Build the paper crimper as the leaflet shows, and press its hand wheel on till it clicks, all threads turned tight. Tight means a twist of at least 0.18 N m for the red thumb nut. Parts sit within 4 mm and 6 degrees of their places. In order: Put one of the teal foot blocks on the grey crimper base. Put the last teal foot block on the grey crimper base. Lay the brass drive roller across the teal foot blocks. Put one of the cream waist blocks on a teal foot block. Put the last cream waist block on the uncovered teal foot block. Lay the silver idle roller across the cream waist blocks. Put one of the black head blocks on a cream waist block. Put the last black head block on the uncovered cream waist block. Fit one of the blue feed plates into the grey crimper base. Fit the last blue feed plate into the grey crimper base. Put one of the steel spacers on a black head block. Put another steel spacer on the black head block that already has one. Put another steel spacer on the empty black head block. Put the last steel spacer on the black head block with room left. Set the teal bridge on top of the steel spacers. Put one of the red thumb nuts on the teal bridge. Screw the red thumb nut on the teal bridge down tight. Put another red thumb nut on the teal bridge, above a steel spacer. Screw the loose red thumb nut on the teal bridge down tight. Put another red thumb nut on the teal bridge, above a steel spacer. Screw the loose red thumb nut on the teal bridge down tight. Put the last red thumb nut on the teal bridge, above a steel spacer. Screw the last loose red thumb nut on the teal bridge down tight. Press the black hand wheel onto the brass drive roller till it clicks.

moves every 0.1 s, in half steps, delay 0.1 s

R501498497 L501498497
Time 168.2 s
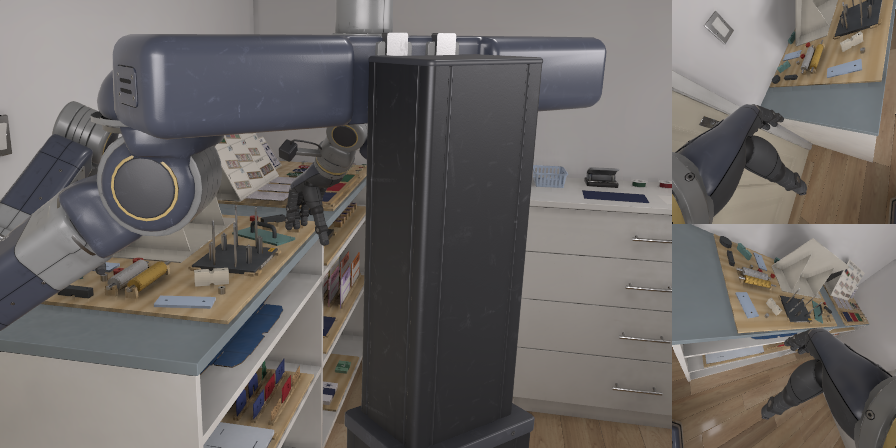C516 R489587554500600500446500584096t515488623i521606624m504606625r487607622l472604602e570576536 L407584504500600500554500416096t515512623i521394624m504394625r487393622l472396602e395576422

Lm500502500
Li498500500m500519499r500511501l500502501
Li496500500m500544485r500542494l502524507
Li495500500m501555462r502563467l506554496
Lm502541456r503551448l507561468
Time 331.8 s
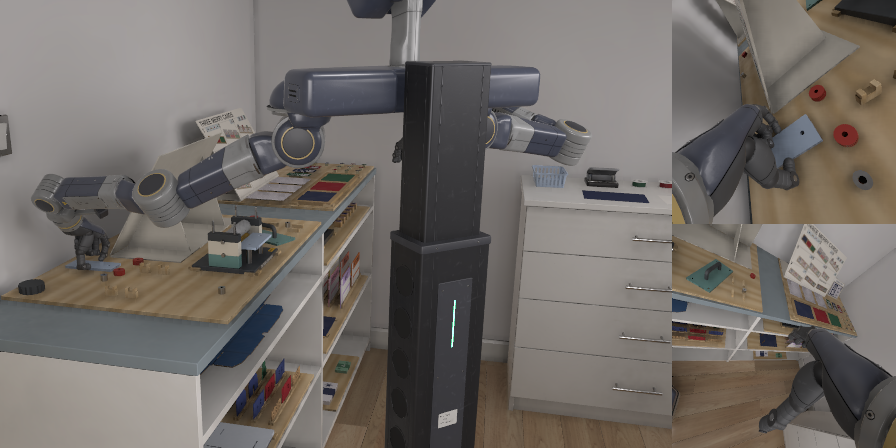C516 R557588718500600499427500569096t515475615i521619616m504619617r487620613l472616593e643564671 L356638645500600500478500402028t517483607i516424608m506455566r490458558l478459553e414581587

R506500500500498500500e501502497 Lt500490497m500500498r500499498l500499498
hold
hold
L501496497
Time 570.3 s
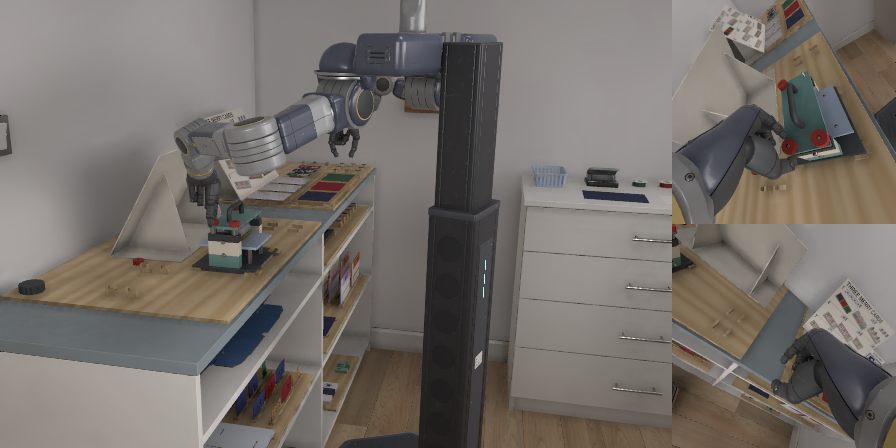C516 R506587762501600500402501520016t515525624i515569625m506543574r490540566l478539560e607556758 L429606642500600500505500400019t515476624i515429626m506456574r490459565l478460559e466548550

L503498501500468500500
hold
Le498494501
hold
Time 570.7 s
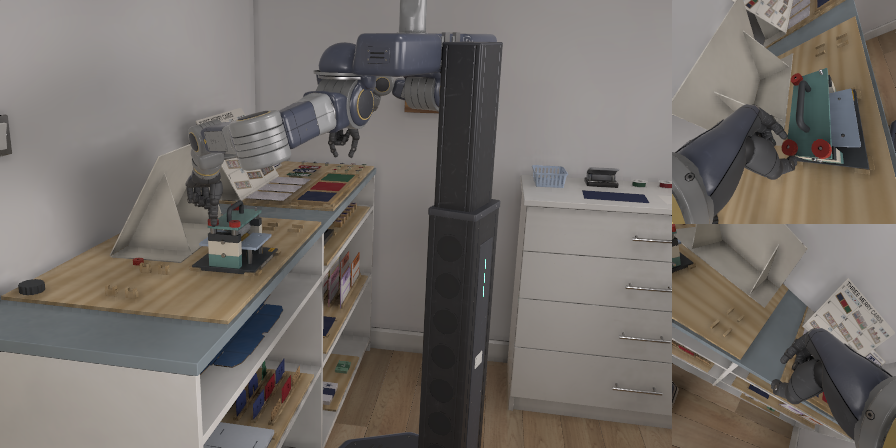C516 R506587762501600500402501520016t515525624i515569625m506543574r490540566l478539560e607556758 L429606643500600500530500405018t515476624i515430626m506456574r490460566l478460559e469545548

hold
L500500500
Lt500496500i500504501
Lt500488500i500511501
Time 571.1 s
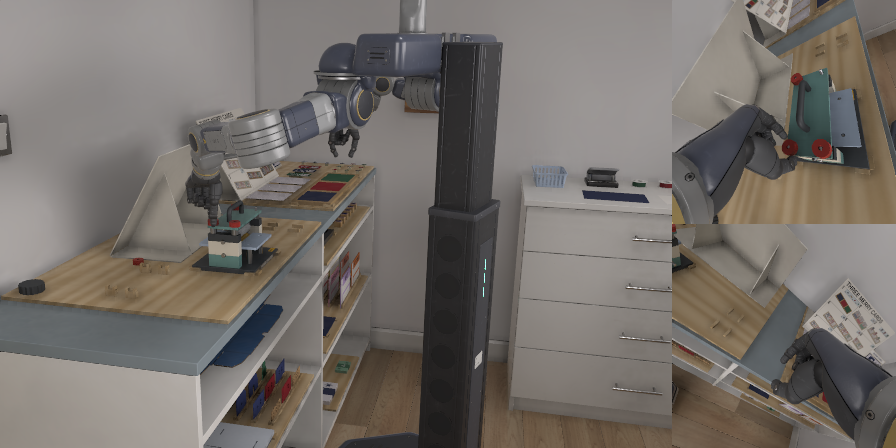C516 R506587762501600500402501520016t515525624i515569625m506543574r490540566l478539560e607556758 L428606643500600500530500404018t515476624i515430626m506456574r490460566l478460559e468544549

Lt500493500i500507500
Lt501491498i501509497m500500499r500500499
Lt502482494i503518493m500500497r500500497l501500498
L502500499t503472489i505527488
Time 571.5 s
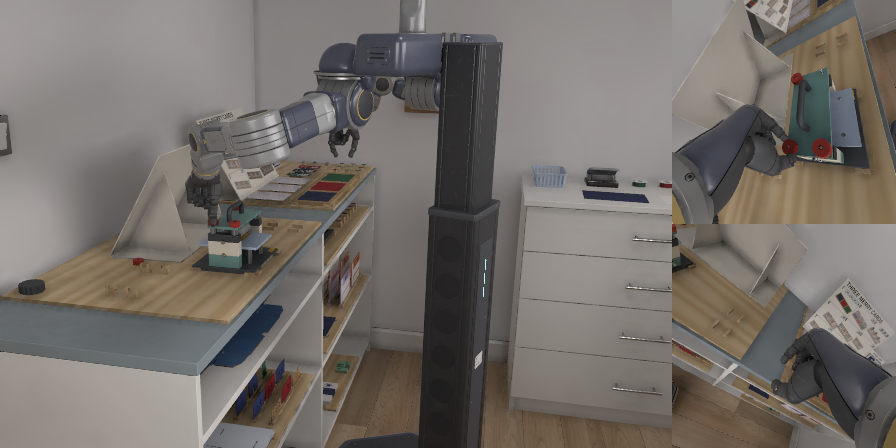C516 R506587762501600500402501520016t515525624i515569625m506543574r490540566l478539560e607556758 L428606643500600500530500404011t515472625i515435627m506456574r490460566l478460559e468544549

L502498499500502500500t503474490i505525489m500500497r500500497l501499497
L504498499500514500500t502483494i503517494m500500497r500500497
L504498501500528500500t501488496i500513495m500500497l501500498
L504498501500536500500t500485495i498516494m500500497r500500497l500500498
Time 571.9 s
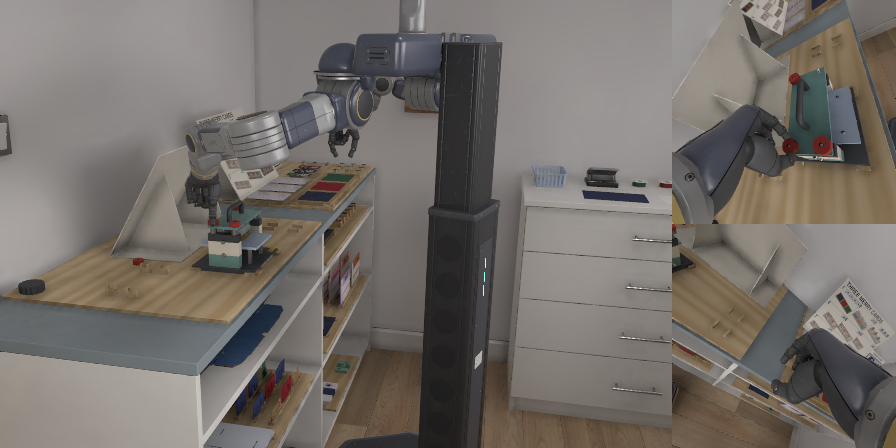C516 R506587762501600500402501520016t515525624i515569625m506543574r490540566l478539560e607556758 L428607642500600500523500403010t516470624i518436626m506456570r490460562l479460556e468545549

L502498499500536500500t501481494i502519493m500500497l500500498
L502498499502534499500t499484495i502516495m500500497r500499497l500500498e485510511
L502498499502534499500t499481494i503519494m500500497l500499498
L504498499500536500500t498478492i504522492m500500497r500499498l500499498
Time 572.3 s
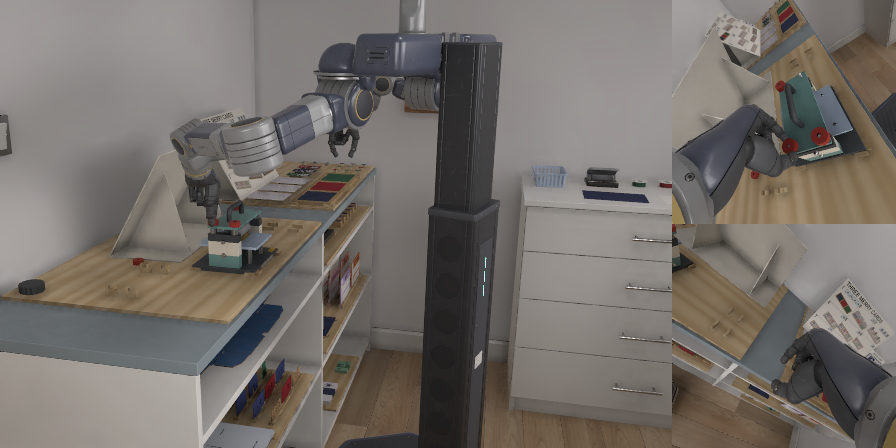C516 R506587762501600500402501520016t515525624i515569625m506543574r490540566l478539560e607556758 L428607643500600500497500400010t519470624i515436625m507456566r490460558l479460553e465548551

L504498501500536500500t497476491i505525490m500500497r500499498l500499498
L504498501500536500500t497474490i505528488m500499498e474500518
L504498499500534500500t497472488i503530486r500499499
L499498498501520502500i500528487r500498499
